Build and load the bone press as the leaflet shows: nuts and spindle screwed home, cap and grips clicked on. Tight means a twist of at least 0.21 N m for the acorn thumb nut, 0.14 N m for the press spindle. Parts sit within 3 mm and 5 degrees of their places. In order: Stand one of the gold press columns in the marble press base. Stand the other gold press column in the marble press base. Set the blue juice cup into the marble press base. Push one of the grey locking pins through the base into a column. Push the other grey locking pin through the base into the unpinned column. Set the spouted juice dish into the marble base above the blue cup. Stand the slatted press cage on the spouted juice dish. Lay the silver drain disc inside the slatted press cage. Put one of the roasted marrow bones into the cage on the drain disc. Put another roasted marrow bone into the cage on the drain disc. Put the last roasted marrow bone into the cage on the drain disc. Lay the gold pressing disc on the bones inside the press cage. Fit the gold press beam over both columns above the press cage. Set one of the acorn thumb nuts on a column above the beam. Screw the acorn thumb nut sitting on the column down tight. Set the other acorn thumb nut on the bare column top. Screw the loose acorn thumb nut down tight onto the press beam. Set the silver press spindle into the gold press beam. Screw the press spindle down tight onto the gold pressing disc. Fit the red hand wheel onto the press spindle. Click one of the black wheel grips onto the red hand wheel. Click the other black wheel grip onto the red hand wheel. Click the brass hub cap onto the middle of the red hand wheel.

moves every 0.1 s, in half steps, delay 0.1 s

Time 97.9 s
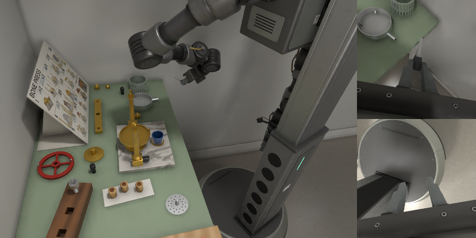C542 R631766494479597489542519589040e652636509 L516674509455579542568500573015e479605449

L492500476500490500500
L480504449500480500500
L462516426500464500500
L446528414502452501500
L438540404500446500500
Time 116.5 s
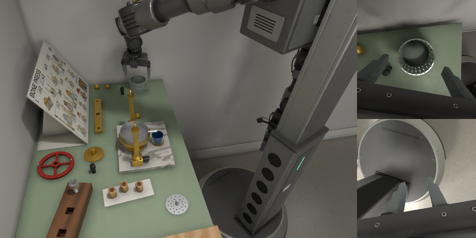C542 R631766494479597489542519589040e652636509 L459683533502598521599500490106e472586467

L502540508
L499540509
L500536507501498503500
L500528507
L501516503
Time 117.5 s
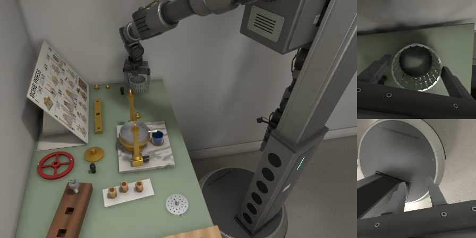C542 R631766494479597489542519589040e652636509 L459694535501598521600501490086e480591475

L500500500500500500460
L500500500500500500490
L500500500500500500490
L500500500500500500490
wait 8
L499478497
L498452492
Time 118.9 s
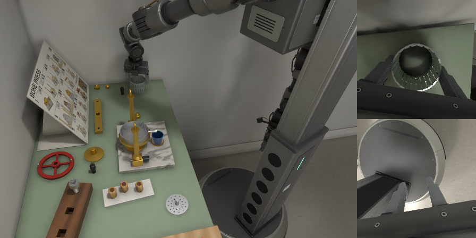C542 R631766494479597489542519589040e652636509 L459693535501598520600501490085e479591473

L488424481501504498500e439456450
Re502500504 L480410471499506497500e437446446
L466406460498508499500e442444442
L456412453500508500500e448448444
L447420450501508498500
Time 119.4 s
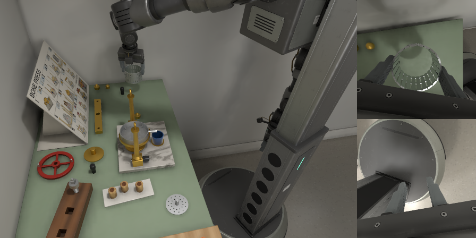C542 R631766494479597489542519589040e652636510 L454673528502598520599501486085e466581461

L438428442501508498500
L434442432500508500500
L433450429500508500500
L434458425500508500500
L434464421500508500500
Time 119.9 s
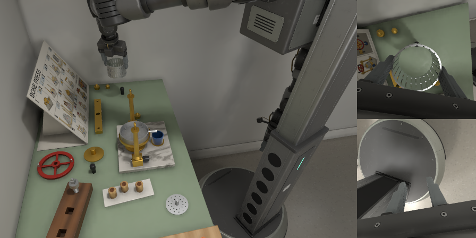C542 R631766494479597489542519589040e652636509 L437657510505598520598500478085e457569445

L441474413500508500500
L447482408500508500500
L456490401500508500500
L468498397500508500500
L487506393500508500500
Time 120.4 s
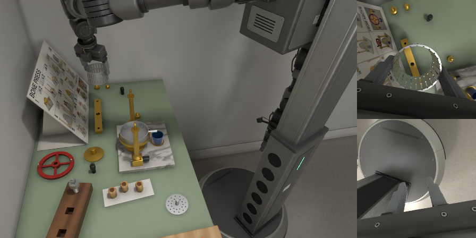C542 R631766494479597489542519589040e652636509 L422652483506598520595500470085e453562425

L505510394500508500500e502484414
L525514397500508500500e507482410
Re499500497 L540518402500508500500
L556522408500508500500
L567522417500508500500
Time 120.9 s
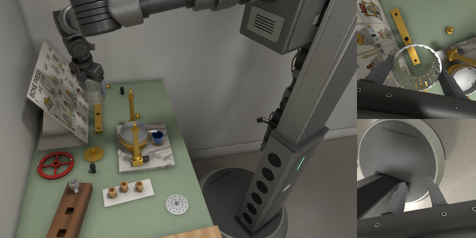C542 R631766494479597489542519589040e652636510 L430657456507598519593500463085e457558400

L575522427500508500500
L582522431498508499500
L589522438499508497500
L592522445501508498500
L592522452500508500500
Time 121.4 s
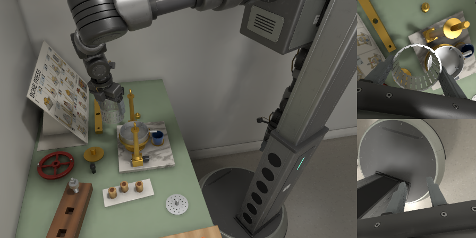C542 R631766494479597489542519589040e652636510 L452664438509598519590500456085e463553384

L588520458500508500500
L569516470
L551512480
L527506491
hold
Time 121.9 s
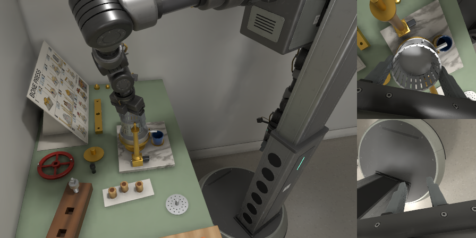C542 R631766494479597489542519589040e652636510 L468668431510598518588500453085e465551380

hold
hold
hold
L502504501
L502508501
L500510500502500501500
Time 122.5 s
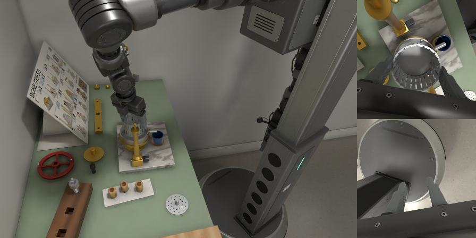C542 R631766494479597489542519589040e652636510 L468668431510598518588500453085e465552380

L499510502
L500510500
L502510501
L502510501
L500510500
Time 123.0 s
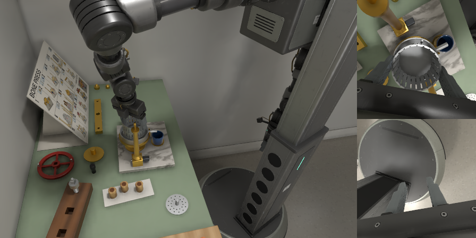C542 R631766494479597489542519589040e652636510 L468672431509598519588501453085e464554381

L500510500
L500510500
L500510500
L500510500
L502508501
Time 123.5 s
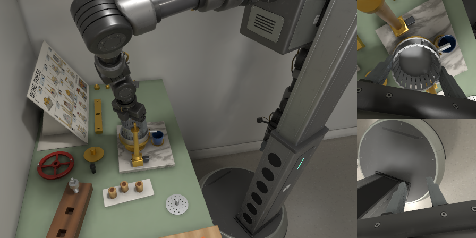C542 R631766494479597489542519589040e652636510 L468675431509598519588501453085e464556382

L500504500499500502500
L500498500500500500500
hold
hold
hold
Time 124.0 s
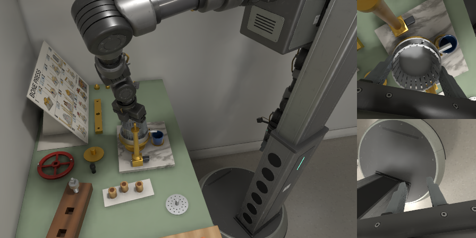C542 R631766494479597489542519589040e652636510 L468676432509598519588501453085e464556382

hold
hold
L500500500500500500513
hold
hold
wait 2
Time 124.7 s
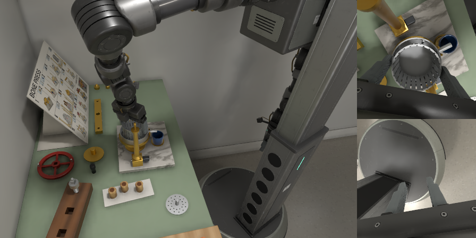C542 R631766494479597489542519589040e652636510 L468676432509598519588501453098e464556382

hold
L503476499
L507452497500504500500
L526440488500516500500
L553444477500532500460
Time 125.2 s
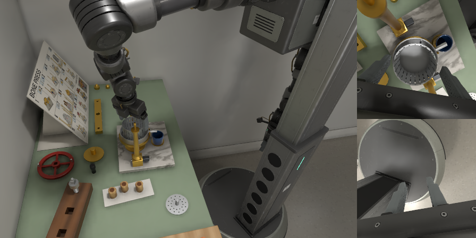C542 R631766494479597489542519589040e652636510 L469669431510598519587501451098e465553380

L576458458500552500460
L590474441498568499460
L588492428498574499460
L584506420500574500470
L574520412500574500500
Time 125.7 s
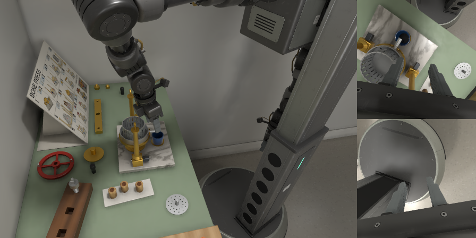C542 R631766494479597489542519589040e652636510 L490662417518598510548500412043e468543374

L568530408498576499500
L555540405498576499500
L547546404500576500500
L535554404500576500500
L528560404500576500500
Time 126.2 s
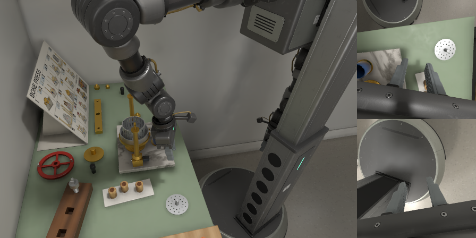C542 R631766494479597489542519589040e652636510 L506673389520598494473500404034e469549373

L517562409500574500500
L510562417500568500500
L505552437499548502500
L502540456499530502500e502540511
L499522478
